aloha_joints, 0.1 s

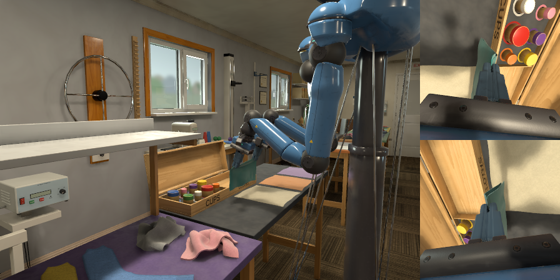R joints -18 -20 142 -13 -104 -56, 343 -181 186, 33 -12 -94, -88 33 -35, 2. L joints -35 -1 124 -5 -103 -78, 414 8 185, 33 -13 -93, 87 -33 35, 2. Torso joints 751. Base. Camera 236 1239 441, 23 -97 -12, -97 -23 -1
[-0.603, -0.020, 2.168, -0.085, -1.794, -1.368, 0.02, -0.317, -0.358, 2.473, -0.226, -1.820, -0.982, 0.03, 0.751, 0.000, 0.000, 0.000]

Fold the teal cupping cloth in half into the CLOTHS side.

[-0.679, 0.009, 2.139, -0.124, -1.771, -1.297, 0.01, -0.203, -0.392, 2.502, -0.206, -1.775, -1.084, 0.00, 0.751, 0.000, 0.000, 0.000]
